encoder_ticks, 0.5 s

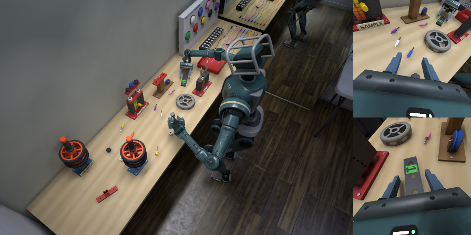R joints 59 40 -69 34 -49 93 -115, 517 -302 29, -12 84 -54, 99 14 0, 66. L joints 9 62 -22 117 90 -41 143, 442 197 109, 45 -71 -54, -84 -54 0, 53. Torso joints 371. Base. Camera 80 1146 1521, 20 -55 -81, -95 -32 -1
2716,2509,1264,2439,1489,3101,739,66,2147,2758,1793,3383,3077,1577,3680,53,371,0,0,2048

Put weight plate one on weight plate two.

2712,2490,1263,2405,1484,3104,718,66,2147,2758,1793,3383,3077,1577,3680,53,371,0,0,2048
